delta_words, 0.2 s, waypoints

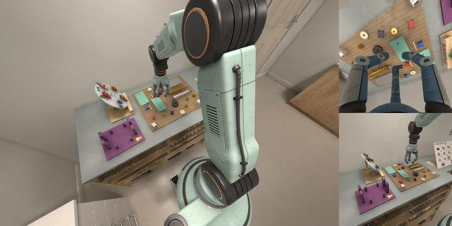R -47 509 499, 0 100 0, -87 0 48, 34, tips 0 -25 146, 22 13 147, -22 13 147. Base. Camera 691, 0 82 57, 100 0 0

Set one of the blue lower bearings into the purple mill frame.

R up 1 near 1 tipaway 0t500500500i499500500m500500500 B507488502
